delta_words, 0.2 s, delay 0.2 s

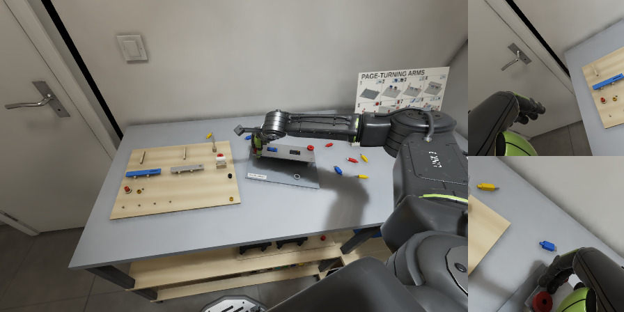R 91 515 534, -1 100 -1, -10 1 99, 38, tips 15 20 125, 24 74 125, 6 73 125, -10 40 66, -21 39 60. L -390 196 141, 0 100 0, 39 0 -92, 96, tips 15 12 123, 21 -106 124, 4 -106 125, -13 -107 122, -28 -104 102. Base. Head -23 46. Camera 572, 0 72 70, 100 0 0

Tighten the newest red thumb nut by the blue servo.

R right 2 away 2 ccw 1 close 11t500507499i500496501m500494500r500500500l500500499 L away 1 B500500500
